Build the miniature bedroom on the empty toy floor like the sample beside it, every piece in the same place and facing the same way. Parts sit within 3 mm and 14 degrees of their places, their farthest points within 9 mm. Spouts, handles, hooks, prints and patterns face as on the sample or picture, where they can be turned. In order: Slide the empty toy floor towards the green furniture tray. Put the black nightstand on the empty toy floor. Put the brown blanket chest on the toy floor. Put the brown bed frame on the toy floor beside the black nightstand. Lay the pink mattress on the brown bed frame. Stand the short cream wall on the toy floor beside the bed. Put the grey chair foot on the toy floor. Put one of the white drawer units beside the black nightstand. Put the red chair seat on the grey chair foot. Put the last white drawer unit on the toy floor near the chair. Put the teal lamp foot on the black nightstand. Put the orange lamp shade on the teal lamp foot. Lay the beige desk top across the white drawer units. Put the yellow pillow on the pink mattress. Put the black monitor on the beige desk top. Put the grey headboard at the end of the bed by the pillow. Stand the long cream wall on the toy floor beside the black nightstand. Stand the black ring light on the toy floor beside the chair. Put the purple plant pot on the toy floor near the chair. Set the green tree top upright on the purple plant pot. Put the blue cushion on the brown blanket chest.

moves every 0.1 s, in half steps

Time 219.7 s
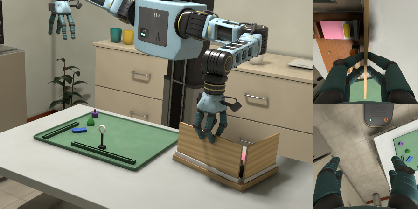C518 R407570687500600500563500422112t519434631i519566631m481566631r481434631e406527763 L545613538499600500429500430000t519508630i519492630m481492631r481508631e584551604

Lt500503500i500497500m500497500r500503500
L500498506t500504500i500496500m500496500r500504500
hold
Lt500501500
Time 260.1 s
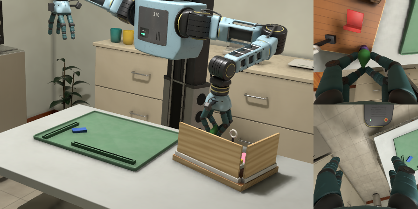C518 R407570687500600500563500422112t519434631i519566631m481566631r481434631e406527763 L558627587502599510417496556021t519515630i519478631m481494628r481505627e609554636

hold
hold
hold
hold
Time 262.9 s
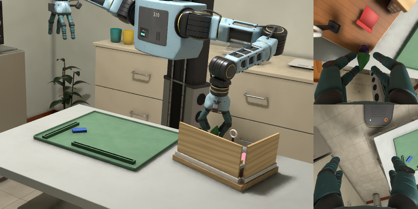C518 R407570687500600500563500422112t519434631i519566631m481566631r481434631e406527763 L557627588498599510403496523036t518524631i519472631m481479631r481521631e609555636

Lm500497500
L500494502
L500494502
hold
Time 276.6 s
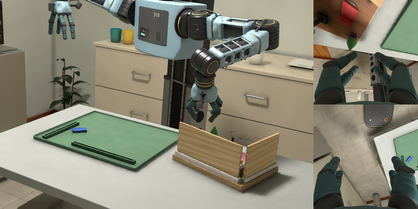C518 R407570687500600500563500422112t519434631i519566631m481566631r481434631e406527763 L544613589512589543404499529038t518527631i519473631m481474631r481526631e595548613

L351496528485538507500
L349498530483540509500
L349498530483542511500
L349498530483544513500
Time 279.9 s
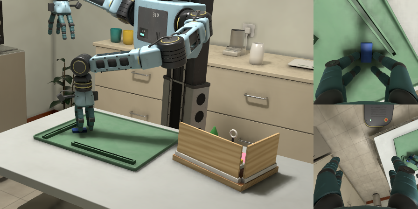C518 R406570687500600500563500422112t519434631i519566631m481566631r481434631e406527763 L445637603504600501468500595026t518522630i519480630m481481630r481519630e517565599

hold
Li500493502
Lt500504501i500494501
L502502500t500505501i500495501
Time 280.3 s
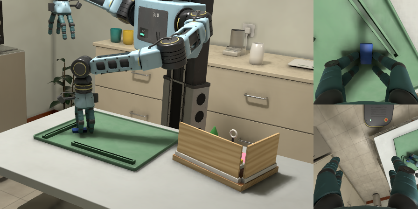C518 R406570688500600500563500422112t519434631i519566631m481566631r481434631e406527763 L445638604504600501468500595029t518522631i519477631m481476631r481524631e517566599

Lt500497501i500502501m500505500r500496500
Li500504500m500505500
Lr500495500
Lt500494500i500505500m500505500r500496500
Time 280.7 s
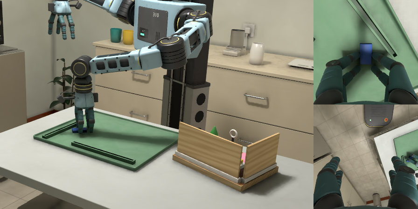C518 R406570688500600500563500422112t519434631i519566631m481566631r481434631e406527763 L445638604504600501469500595026t518521631i519479631m481480631r481520631e518566599

Lt500498499i500501500m500501500r500499500
Lt500495498i500506498m500505498r500495498
Lt500492497i500511496m500509497r500491497
Lm500509497r500491497
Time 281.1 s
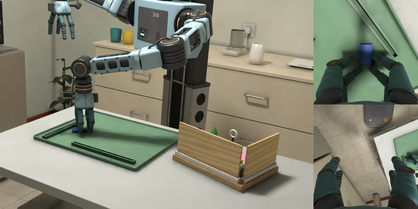C518 R406570687500600500563500422112t519434631i519566631m481566631r481434631e406527763 L445638604504600501469500595022t518519630i519481631m481485630r481516630e518566599

hold
L502500500
L502494500
L504478500
L508458499500498500500
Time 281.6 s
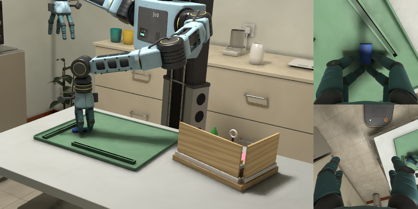C518 R406570687500600500563500422112t519434631i519566631m481566631r481434631e406527763 L445637603504600501469500595022t518519630i519481630m481491628r481510628e518565599

L527426492500492500500
L549402486500484500500
L578392474500474500500
L601398466500464500500
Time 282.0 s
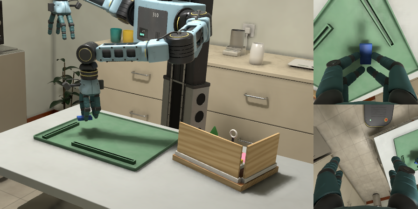C518 R406570687500600500563500422112t519434631i519566631m481566631r481434631e406527763 L451623601503600501461500592022t518519630i519481630m481491628r481510628e526559595

L620412460502456498500
L630426457502450498500
L636438455502446498500
L642450456500442498500
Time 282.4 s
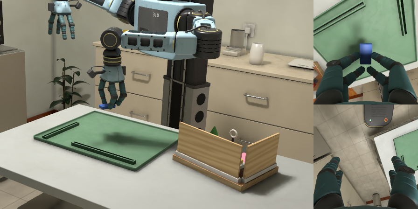C518 R406570687500600500563500422112t519434631i519566631m481566631r481434631e406527763 L472610594502600502438500578022t518519630i519481630m481491628r481510628e548554592

L644458454500438498500
L646466454500434498500
L646474452502432498500
L648482452502430498500
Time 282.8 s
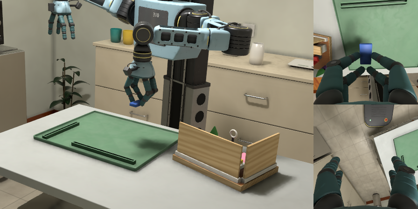C518 R407570687500600500563500422112t519434631i519566631m481566631r481434631e406527763 L496604586501600503413499550022t518519630i519481630m481491628r481510628e572551597

L648488452502428498500
L648492454500428498500
L648496452500428498500e592494574
L648498452500428498500e580498573
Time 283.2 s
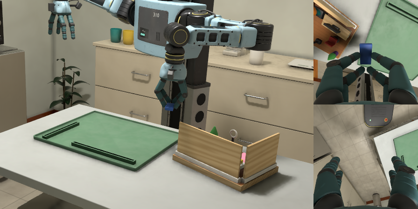C518 R407570687500600500563500422112t519434631i519566631m481566631r481434631e406527763 L518602579500600504401499516022t518519630i519481630m481491628r481510628e591548609

L648498452500430498500e570500574
L650498452500432498500e557494569
L650500454500434498500e547498562
L650502454500436498500
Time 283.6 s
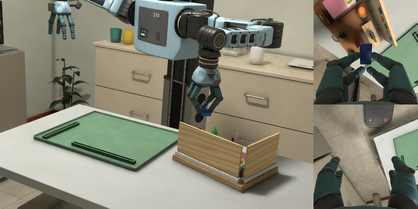C518 R407570687500600500563500422112t519434631i519566631m481566631r481434631e406527763 L543602570498600504403499475022t518519630i519481630m481491628r481510628e602548621

L646510454498440498500
L646522454498444498500
L640542455498450498500
L628562460500458498500e505506508
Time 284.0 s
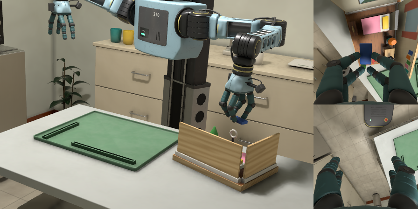C518 R407570687500600500563500422112t519434631i519566631m481566631r481434631e406527763 L568604562496600504417499444022t518519630i519481630m481491628r481510628e606547628

L595586472500470498500e500514498
L560598483498482498500
L529590492
L512568499
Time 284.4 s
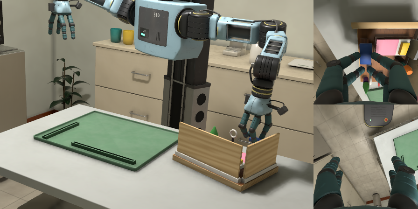C518 R407570687500600500563500422112t519434631i519566631m481566631r481434631e406527763 L583621557496600504428500430022t518519630i519481630m481491628r481510628e605550627

L504540502498498498500
L502520504
hold
hold
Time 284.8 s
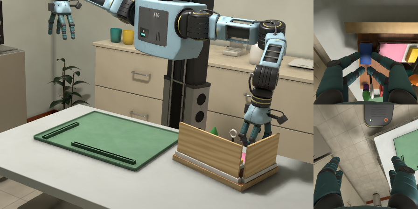C518 R407570687500600500563500422112t519434631i519566631m481566631r481434631e406527763 L584626557497600503429500430022t518519630i519481630m481491628r481510628e605550626

Lt500494499i500511496
hold
hold
hold
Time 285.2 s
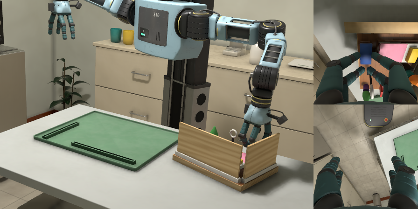C518 R407570687500600500563500422112t519434631i519566631m481566631r481434631e406527763 L584626557497600503429500430022t518519631i519481630m481491628r481510628e605550626

hold
L500498504
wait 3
L500500506
L499504508500502500500
L499508508
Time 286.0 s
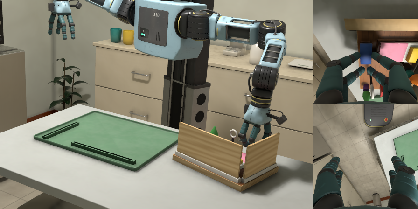C518 R407570687500600500563500422112t519434631i519566631m481566631r481434631e406527763 L583627558497600503429500430022t518519631i519482630m481491628r481510628e605550627

L500508506
L500508504
L500506504
L500508504
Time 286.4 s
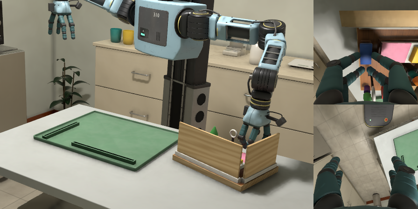C518 R407570687500600500563500422112t519434631i519566631m481566631r481434631e406527763 L583628558497600503428500430022t518519631i519482630m481491628r481510628e605550627

L500506502
L500504502
hold
hold
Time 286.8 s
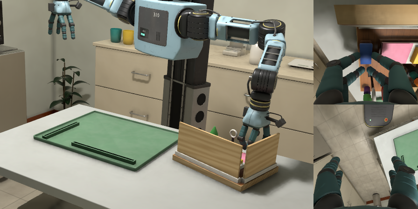C518 R407570687500600500563500422112t519434631i519566631m481566631r481434631e406527763 L583629558497600503428500430021t518519631i519482630m481491628r481510628e605550626

L502496502
L502490502
L504490502503498506500
L504492502505498512500
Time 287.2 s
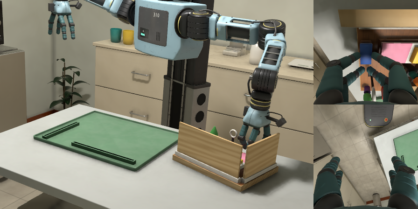C518 R407570687500600500563500422112t519434631i519566631m481566631r481434631e406527763 L583629558496600504429500430022t518519631i519482630m481491628r481510628e605550627

L502498502505498512500
L502502502
L500506502
L500506502
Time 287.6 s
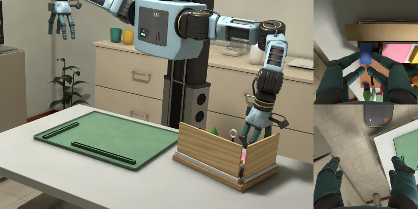C518 R407570687500600500563500422112t519434631i519566631m481566631r481434631e406527763 L584629558491599506429498429021t518519631i519482630m481491628r481510628e605550626

L500506502
hold
Lt500493498i500509498
hold
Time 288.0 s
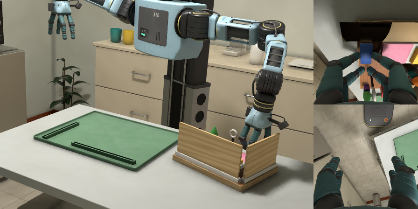C518 R407570687500600500563500422112t519434631i519566631m481566631r481434631e406527763 L584629558491599506429498429021t518519631i519482630m481491628r481510628e604550626

hold
L502506502
L502510502
L502510502
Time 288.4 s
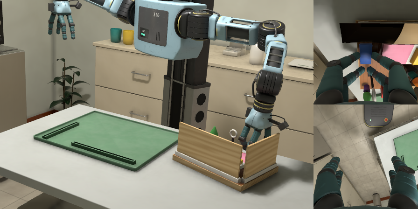C518 R407570687500600500563500422112t519434631i519566631m481566631r481434631e406527763 L584630558491599506429498429022t518519631i519481631m481491628r481510628e604550626

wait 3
L500500502t500497499i500505498
L500498502t500501500i500501500
Lt500502500i500498500m500498500r500502500
L502494504t500504500i500496500m500495500r500505500
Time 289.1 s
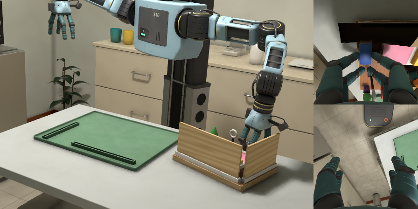C518 R407570687500600500563500422112t519434631i519566631m481566631r481434631e406527763 L584631558491599506429498429024t518520631i519480631m481491628r481510628e604550625

L502478504t500504500i500496500e505502510
L502454504m500494501r500506501e507500511
L500424502i500499500m500492502r500507502e511496517
L500400502m500492502r500507502e511492515
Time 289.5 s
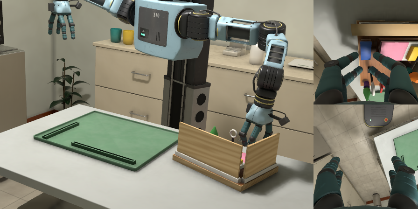C518 R407570687500600500563500422112t519434631i519566631m481566631r481434631e406527763 L584626558491599506429498429031t518524631i519476631m481485628r481515628e605550627

L500386502m500493502r500506502
L500382502m500495502r500505502
L500392504
L500408504
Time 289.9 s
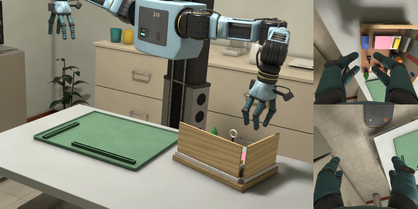C518 R407570687500600500563500422112t519434631i519566631m481566631r481434631e406527763 L584605558491599505429497429032t518524631i519476631m481477631r481523631e606548630

L500442504m500499500
L500470502
hold
hold
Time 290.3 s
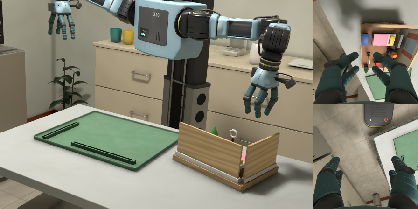C518 R407570687500600500563500422112t519434631i519566631m481566631r481434631e406527763 L584598558491599506429498429032t518524631i519476631m481476631r481523631e606547630

hold
hold
hold
hold
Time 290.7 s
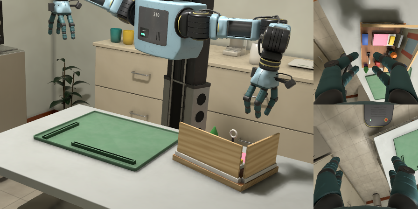C518 R407570687500600500563500422112t519434631i519566631m481566631r481434631e406527763 L584598558491599506429498429032t518524631i519476631m481476631r481523631e606547629

hold
hold
hold
hold
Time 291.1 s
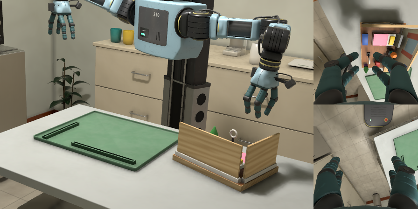C518 R407570687500600500563500422112t519434631i519566631m481566631r481434631e406527763 L584598558491599506429498429032t518524631i519476631m481476631r481523631e606547629

done
